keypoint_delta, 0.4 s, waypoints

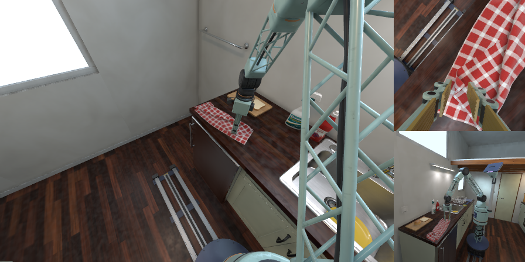R 247 681 628, 0 100 -1, 39 1 92, 38. Base. Head 19 48. Camera 907, 0 75 66, 100 0 0

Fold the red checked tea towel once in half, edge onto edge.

R498526500502501510496501495 B500500500
